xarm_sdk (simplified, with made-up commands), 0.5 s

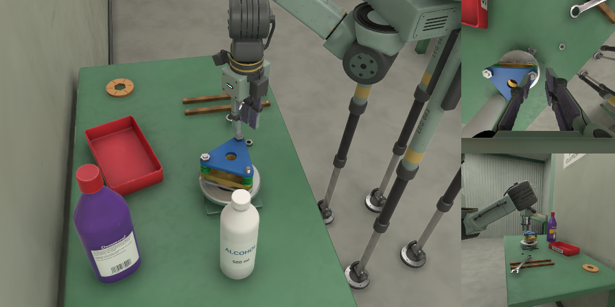R 592 110 162, 0 0 -100, -90 -43 0, 27. Base. Camera 847 765 816, -22 -64 -73, -95 31 2
arm.set_servo_cartesian([591.5, 109.7, 162.0, 179.7, 0.0, -64.8])
arm.set_gripper_position(193)
base.move(0.0, 0.0, 0.0)

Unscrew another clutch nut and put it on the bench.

arm.set_servo_cartesian([599.4, 121.1, 139.8, 180.0, 0.0, -67.2])
base.move(-0.1, 0.0, 0.0)
